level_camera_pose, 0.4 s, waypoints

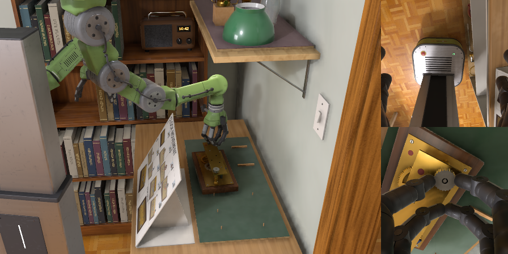R 99 876 1413, 0 100 0, 79 0 62, 19, tips 18 -17 146, 18 18 147, -18 6 143, -18 -6 143. L -399 725 1520, 0 100 0, 99 0 -11, 126, tips 18 74 147, 18 -74 147, -18 -74 147, -18 74 147. Base. Camera 983, 0 50 87, 100 0 0
R525719603500600500579500562019t500500500i500500500m500500500r500500500 L400681630500600500599500489126t500500500i500500500m500500500r500500500 B500500500

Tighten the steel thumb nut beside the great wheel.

R525719603500600500583500556025t500496501i500503500m500503501r500496500
